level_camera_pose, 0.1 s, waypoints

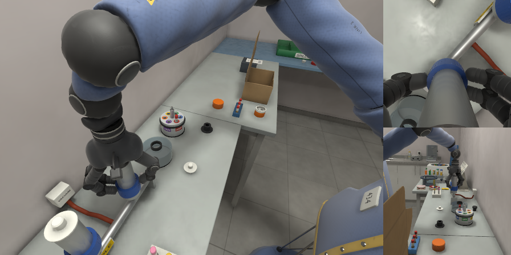R -154 420 259, -1 100 0, -96 -1 -29, 51, tips 0 -39 165, 15 35 162, -15 35 163. Camera 545, 2 65 76, 100 -3 0
R462605315499600500404499471051t500500500i500500500m500500500

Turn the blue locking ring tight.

R462605315500600500405500470055t500497504i500503504m500503504
